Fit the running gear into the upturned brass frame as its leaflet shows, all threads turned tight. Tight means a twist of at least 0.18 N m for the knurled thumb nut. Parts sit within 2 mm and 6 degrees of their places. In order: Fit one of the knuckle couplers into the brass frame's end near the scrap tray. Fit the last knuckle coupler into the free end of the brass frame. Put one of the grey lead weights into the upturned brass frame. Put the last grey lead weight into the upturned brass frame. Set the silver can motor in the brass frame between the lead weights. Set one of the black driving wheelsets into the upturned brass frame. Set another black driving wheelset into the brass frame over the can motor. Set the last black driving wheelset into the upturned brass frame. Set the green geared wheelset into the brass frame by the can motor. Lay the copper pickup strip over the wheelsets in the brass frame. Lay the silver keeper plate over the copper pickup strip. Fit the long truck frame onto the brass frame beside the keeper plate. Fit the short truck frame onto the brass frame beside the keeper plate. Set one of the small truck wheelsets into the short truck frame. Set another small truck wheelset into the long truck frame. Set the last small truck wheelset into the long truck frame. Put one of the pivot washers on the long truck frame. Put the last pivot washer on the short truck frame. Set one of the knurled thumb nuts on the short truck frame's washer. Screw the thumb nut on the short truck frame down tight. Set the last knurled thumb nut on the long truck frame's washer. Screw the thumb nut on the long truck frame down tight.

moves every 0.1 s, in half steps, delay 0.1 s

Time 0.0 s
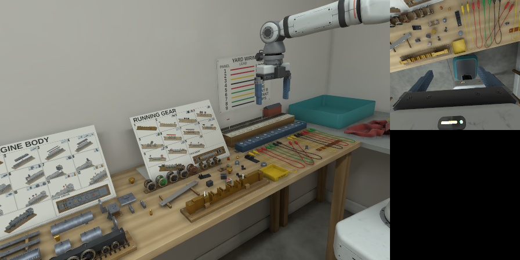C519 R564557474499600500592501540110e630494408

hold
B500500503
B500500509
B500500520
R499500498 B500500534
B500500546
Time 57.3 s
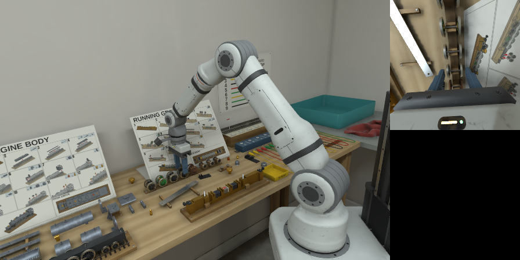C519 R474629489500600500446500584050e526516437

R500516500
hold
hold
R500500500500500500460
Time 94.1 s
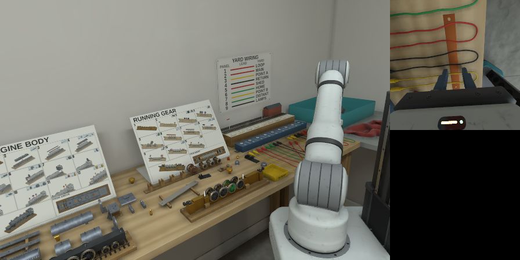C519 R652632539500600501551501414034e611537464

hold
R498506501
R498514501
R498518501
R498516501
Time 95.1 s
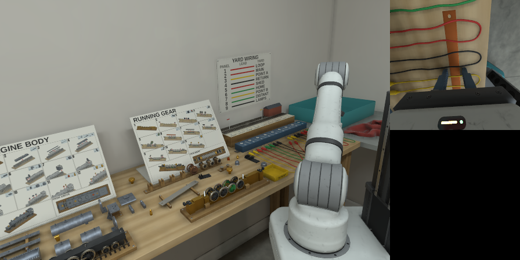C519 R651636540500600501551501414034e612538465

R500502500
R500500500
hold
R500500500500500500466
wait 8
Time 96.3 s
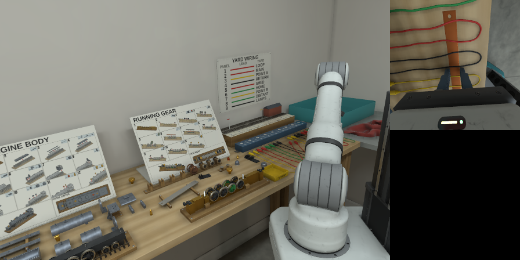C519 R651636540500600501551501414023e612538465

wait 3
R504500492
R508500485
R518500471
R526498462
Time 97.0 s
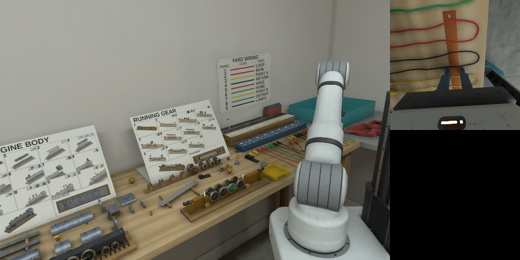C519 R653636537500600501551501414023e612537463

R529498455
R529498453
R529498455
R528498457
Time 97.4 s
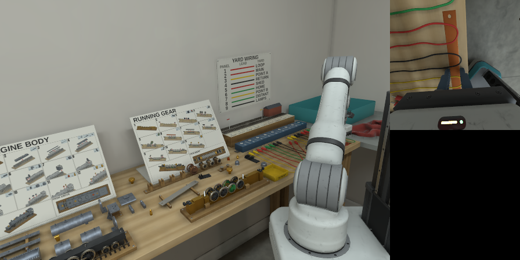C519 R659636528500600501551501414023e615532458

R519498469
R511498482
R504498492
R501498497
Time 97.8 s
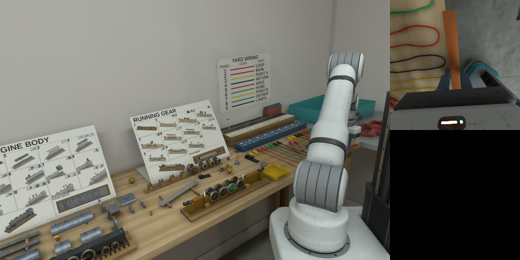C519 R663636522500600501551501414023e617531455

hold
R500500500
R500498500
R500488500
R500474500
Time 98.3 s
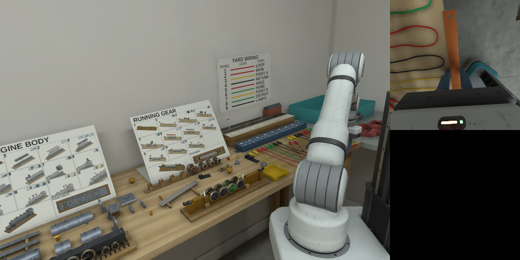C519 R663636522500600501551501414023e617530455

R500454500
R498440501
R496436499
R489442497
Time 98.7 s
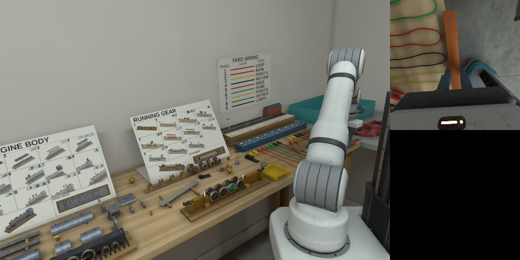C519 R663625522500600501551501414023e614526452

R468460492
R442478483
R418492474
R402498469
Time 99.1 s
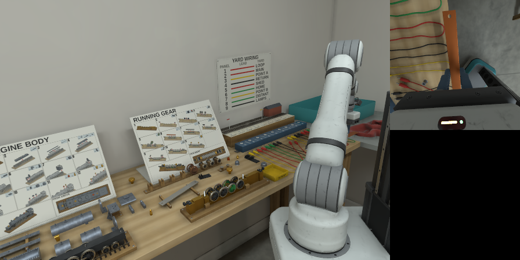C519 R654618519500600501551501414023e607518447

R394500465
R393498463
R393498461
R394498459
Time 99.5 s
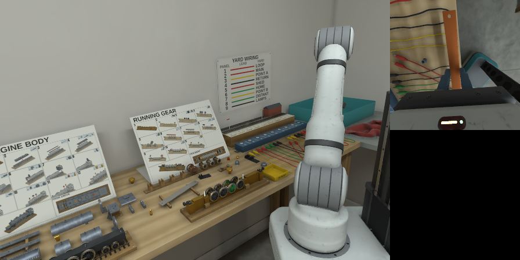C519 R631618511500600501551501414023e594508440

R395498456
R395498456
R397500456
R397500456498498501500
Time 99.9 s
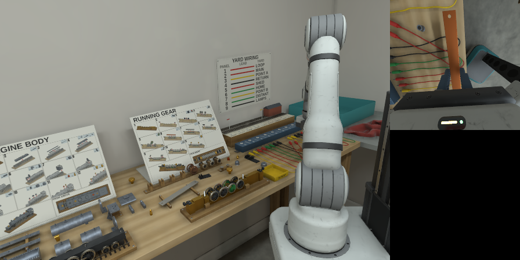C519 R608618502500600501551501414023e584502431

R399498453
R400498451
R402498450501500502500
R402500450
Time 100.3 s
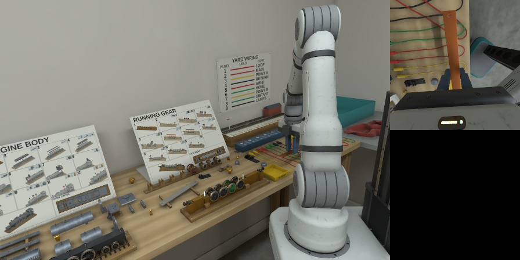C519 R586618491500600501552500415023e575497421

R402500450
R403498447
R405498447
R407498446500498500500
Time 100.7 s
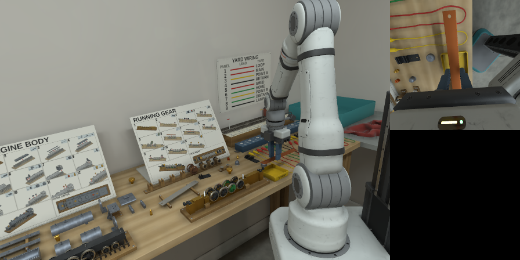C519 R565618480500600501552500415023e569495412

R407500446
R409500446
R411498445
R411498445
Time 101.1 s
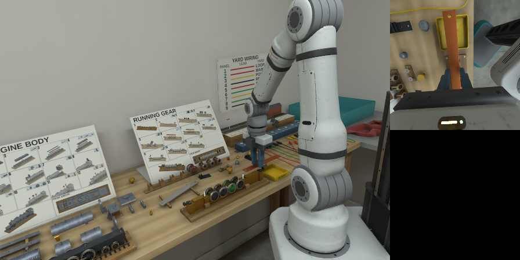C519 R545618468501600501553500415023e566494404

R411502445
R412504444
R414502444
R415500446499498503500
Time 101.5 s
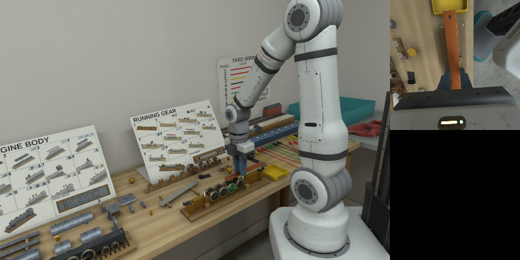C519 R526619455501600501553500415023e563494402

R423498449
R433498457
R455500471
R474500485
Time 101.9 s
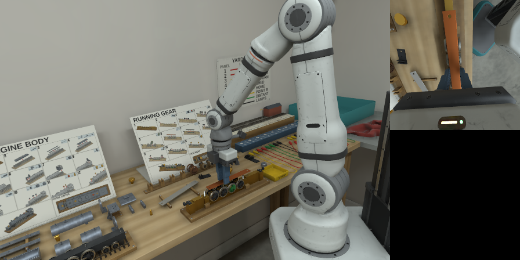C519 R511619444500600500554500416023e560494401

hold
hold
hold
hold
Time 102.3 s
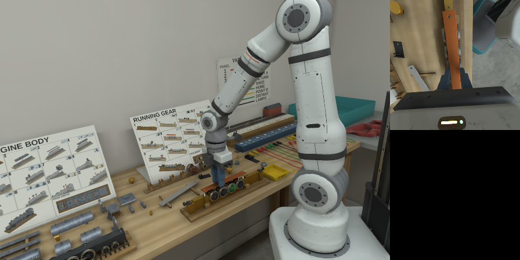C519 R509619443499600500554500416023e559494401

R498504501
R500508500
R500508500
R501506502
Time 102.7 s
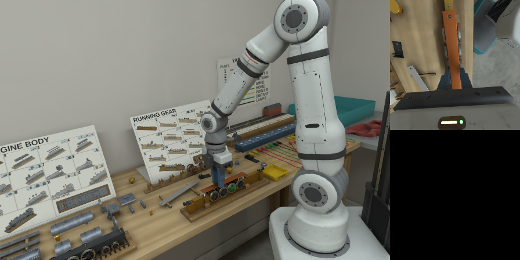C519 R509620443499600500554500416023e558494402

hold
R500500500
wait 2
R500502500
R500504500500500500510
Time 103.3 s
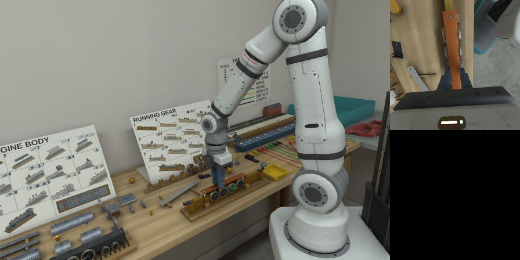C519 R509620443499600500554500416023e558494403

R500502500500500500508
hold
hold
hold
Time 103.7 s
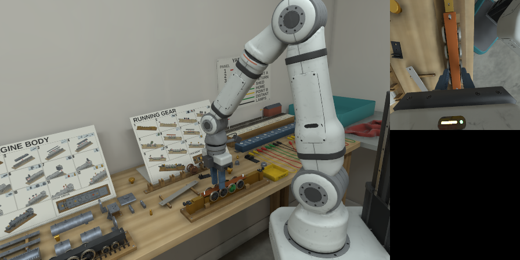C519 R509621443499600500554500416031e558494403

hold
R496494501500500500507
R488490502500498500500
R464494505500494500500
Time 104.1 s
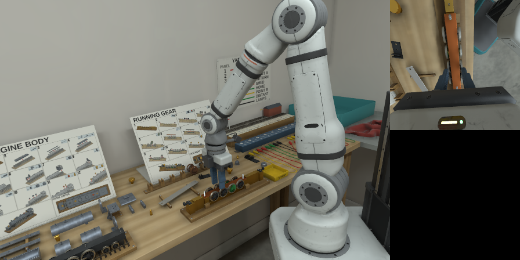C519 R508620444499600500554500416038e558494403

R439498512500490500500
R415500515500486500500
R401502518500484500500
R395512519500482500500
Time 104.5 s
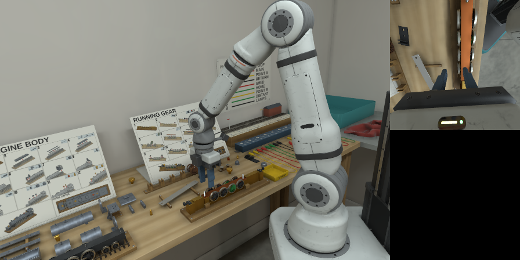C519 R493619446500600500561500420038e546497408

R395526519500482500500
R402538517500484500500
R416542515501488502500
R445538512501492502500
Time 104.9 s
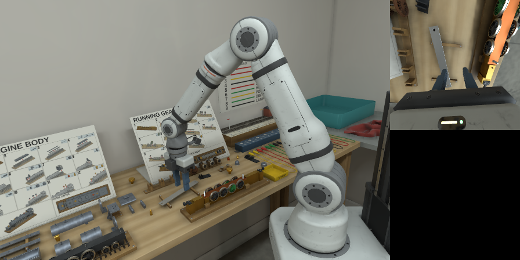C519 R471626450501600500570500429038e529506416

R470528505499494503500
R488514502
R498504501
hold
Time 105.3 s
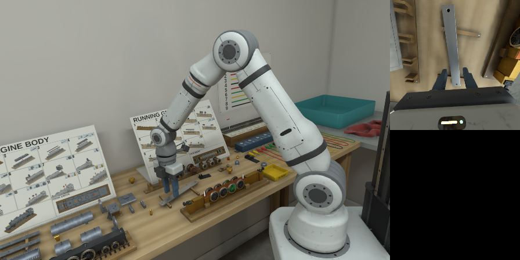C519 R465631451500600499572500431038e524508418

hold
hold
R501504502
R501510502502498499500
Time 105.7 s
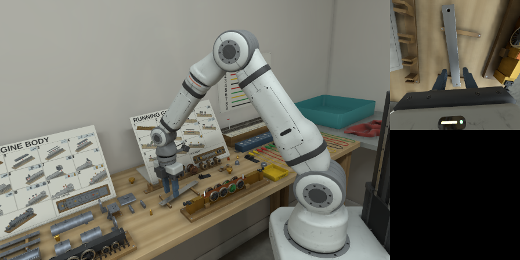C519 R465631451499600499572500431038e524508418

R501516502
R500516500
R503510501
R502506499
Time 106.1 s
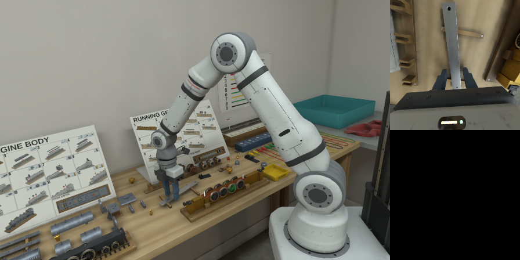C519 R466634451500600500573500432038e523510419

hold
hold
R500500500500500500462
hold
hold
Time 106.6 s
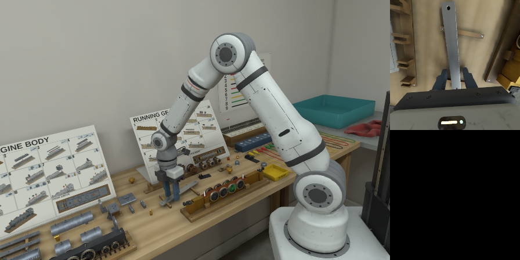C519 R466635451500600500573500432036e523510419

hold
hold
hold
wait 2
R506488500
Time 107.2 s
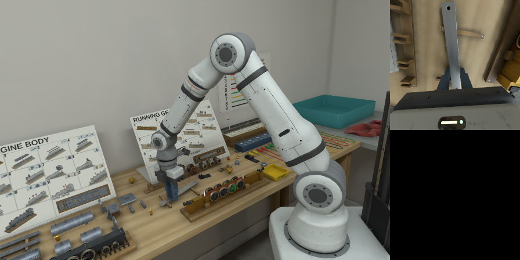C519 R466635451500600500573500432023e523510419

R516476497500502500500
R541460491500508500500
R564448483500512500500
R584442479500514500500
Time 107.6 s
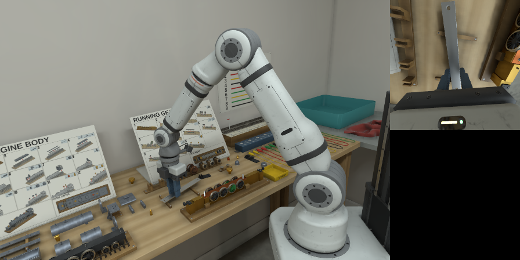C519 R472628450499600500570501429023e532504415

R594448478500516500500
R598466477499518498500
R598482477499518498500
R587494478499516498500
